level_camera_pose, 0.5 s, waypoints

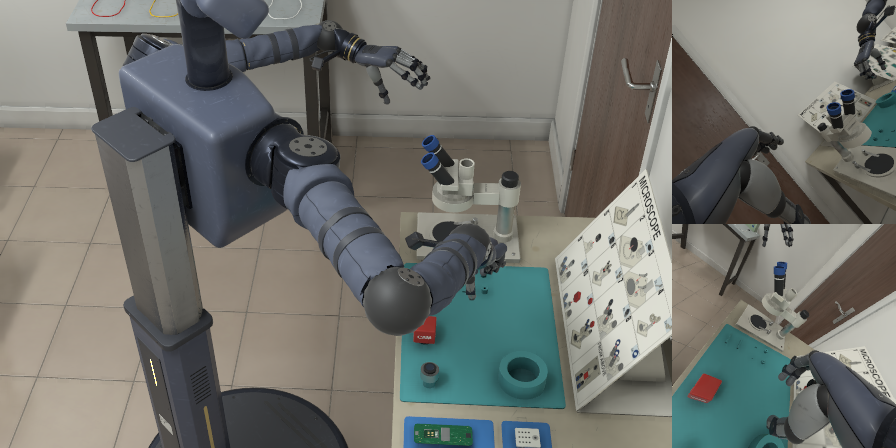R 231 1277 1267, 9 100 1, 31 -3 95, 50, tips 14 14 124, 23 79 125, 6 79 125, -10 40 66, -21 39 60. L 123 1224 1834, 57 76 -31, -63 65 42, 96, tips 15 12 123, 21 -106 124, 4 -106 125, -13 -107 122, -28 -104 102. Base. Camera 2255, -2 66 75, 100 3 0
R558819567509600501531497595050t500500500i500500500m500500500r500500500l500500500 L531806708557576469437565542096t500500500i500500500m500500500r500500500l500500500 B500500500

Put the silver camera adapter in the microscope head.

R537847544501600499525500597050i500501500 L531806709
